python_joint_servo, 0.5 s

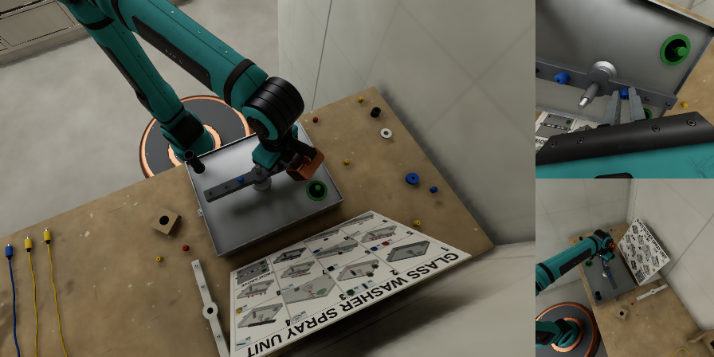R joints -36 -9 111 0 78 -1, 467 289 122, 0 0 -100, -60 80 0, 15. Camera 725 220 712, -36 6 -93, 29 95 -6
arm.servo_j([-0.620, -0.161, 1.935, -0.003, 1.363, -0.017])
arm.gripper.move(0.015)

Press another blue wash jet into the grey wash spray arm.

arm.servo_j([-0.620, -0.160, 1.931, -0.003, 1.365, -0.017])
arm.gripper.move(0.000)
